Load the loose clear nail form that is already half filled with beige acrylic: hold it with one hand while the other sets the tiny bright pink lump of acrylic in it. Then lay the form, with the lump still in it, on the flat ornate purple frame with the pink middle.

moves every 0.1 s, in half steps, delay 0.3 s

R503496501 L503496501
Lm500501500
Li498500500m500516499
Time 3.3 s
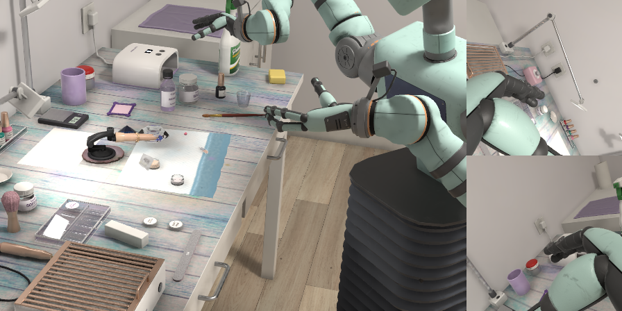C527 R487639677406534500499497600081t513490603i518589604m503590605e549597716 L533623541445491583579461548081t513510603i518411604m503411605e632662497

R502498503 L501498502i496500500m500537488
Li496500500m501548468
Li497500500m502537463
Lm502518471
Lm501505487
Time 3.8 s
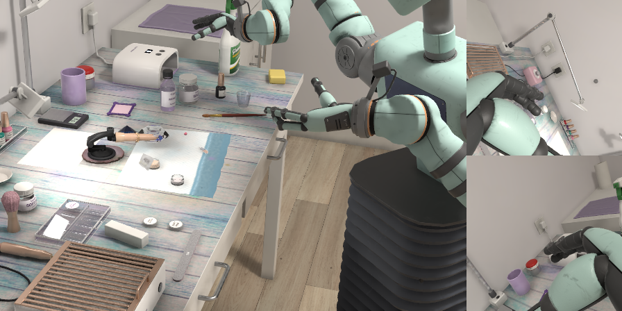C527 R487639677406534500499497600081t513490603i518589604m503590605e549597716 L533623541445491583579461548069t513510603i515411604m504446594e632662497

Lm500502494
Lm500500496
Rm500499500
Ri498500500m500484499
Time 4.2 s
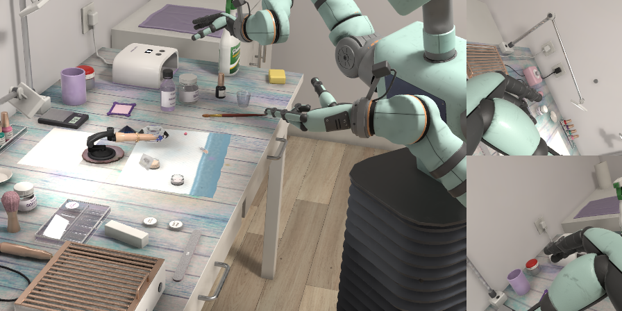C527 R487639677406534500499497600081t513490603i518589604m503590605e549597716 L533623541445491583579461548061t513510603i513411604m505463566e632662497

Ri496500500m500463488 Lm500500499
Ri496500500m501452468
Ri497500500m502462463
Rm502482471
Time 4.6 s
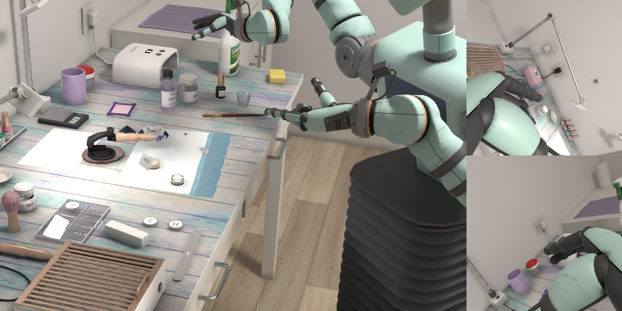C527 R487639677406534500499497600079t513490603i516589604m503574604e549597716 L533623541445491583579461548061t513511603i513411604m505463563e632662497

hold
Rm500498494
Rm500500496
R503496501498500501500
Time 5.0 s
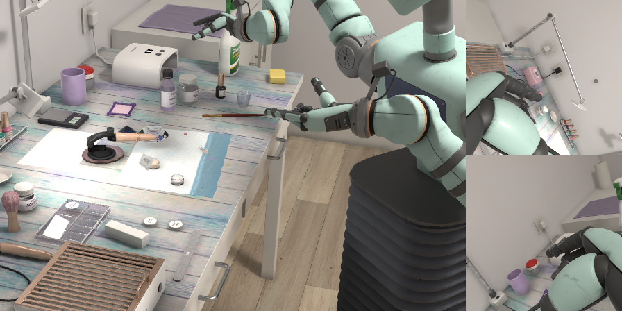C527 R487639677406534500499497600061t513489603i513589604m505537567e549597716 L533623541445491583579461548061t513511603i513411604m505463562e632662497

R501496502493502504500
R498498501482504509500e492508502
R497500499472506515500e485516507
R496502500460508519500
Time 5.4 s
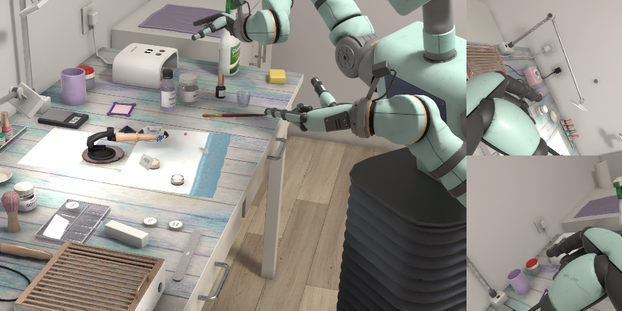C527 R487639677406533500500500600061t513489603i513589604m505537563e549597716 L533623541445491583579461548061t513511603i513411604m505463562e632662497

R494504501449512524500e483522510
R495506503438518528500e479530512
R494508506428524532500e482534516
R494512509420528534500e481538519
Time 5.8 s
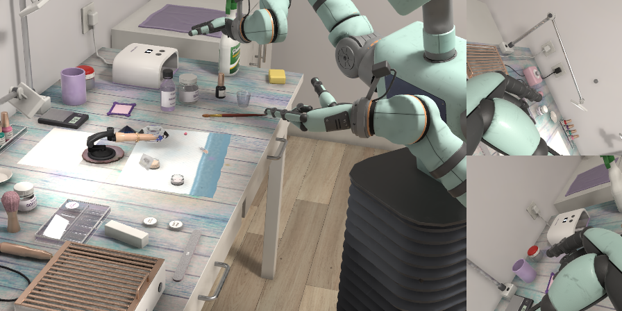C527 R485640677402521499504524597061t513489603i513589604m505537563e547600717 L533623541445491583579461548061t513511603i513411604m505463562e632662497

R494514513412534537500e482542520
R498518520404542539500e485544521
R501526521400550539500e486548523
R500530523397556539500e490550522
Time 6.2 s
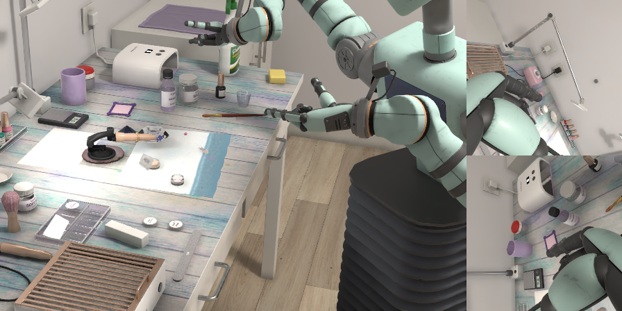C527 R483642678401498513507575566061t513489603i513589604m505537563e543607721 L533623541445491583579461548061t513511603i513411604m505463562e632662497

R500534523396564537500
R503536521393570536500e498552524
R505538520392574535500e502558527
R503538521395578531500e507556526
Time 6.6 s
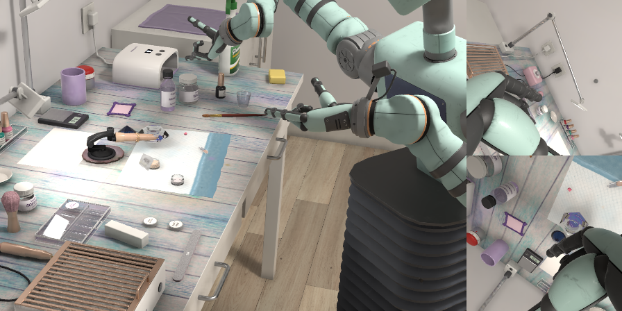C527 R483649684417496555491599494061t513489603i513589604m505537563e541619727 L533623541445491583579461548061t513511603i513411604m505463562e632662497

R503536517398580529500e510552524
R502534515404582527500e512548521
R501530513411582523500e517542520
R497524514416580520500
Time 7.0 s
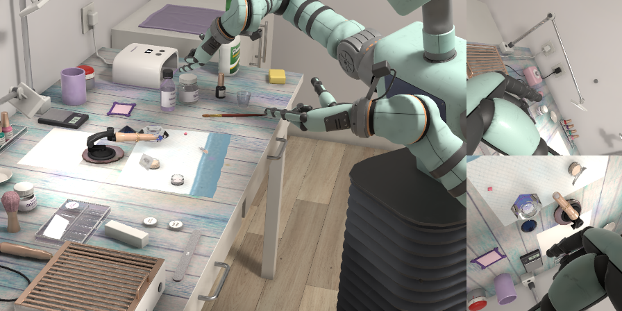C527 R484660690462545580440554441061t513489603i513589604m505537563e542635735 L533623541445491583579461548061t513511603i513411604m505463562e632662497

R494518513423574519500
R494512513430570516500
R495508515440564513500
R494506518449556512500
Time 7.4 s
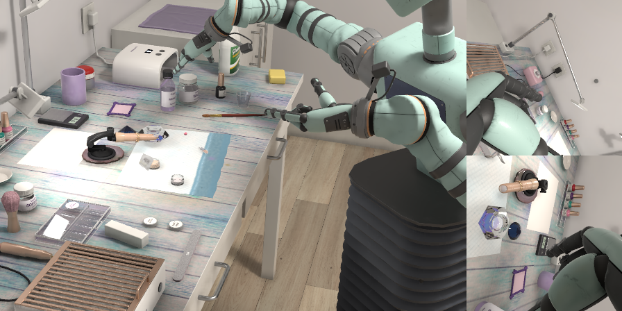C527 R484667691491583555408513464061t513489603i513589604m505537563e545643738 L533623541445491583579461548061t513511603i513411604m505463562e632663497

R495504515459548509500
R496502512468538505500
R499500510477526505500
R501498506486514504500
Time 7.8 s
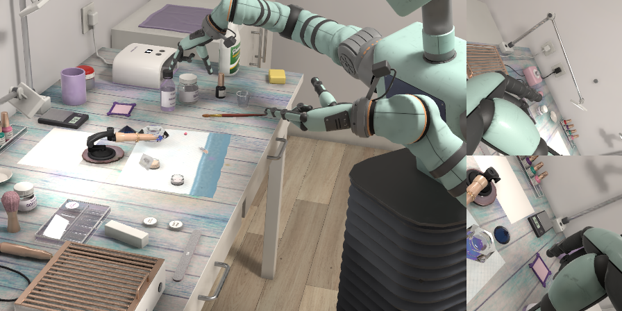C527 R483671694499599512401497513061t513489603i513589604m505537563e550652742 L533623541445491583579461548061t513511603i513411604m505463562e632662497

R501496502495506503500
hold
hold
hold
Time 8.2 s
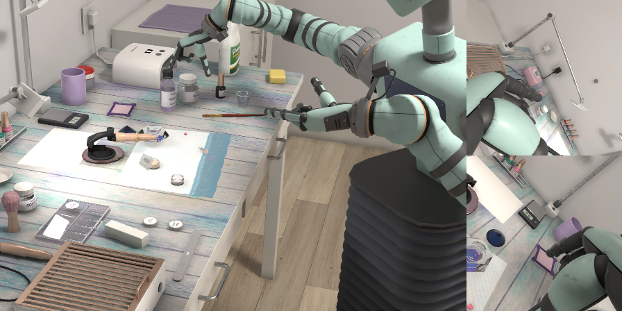C527 R482671695497600500404497527061t513489603i513589604m505537563e552654742 L533623541445491583579461548061t513511603i513411604m505463562e632662497

hold
R504496502
R505494501
hold
hold
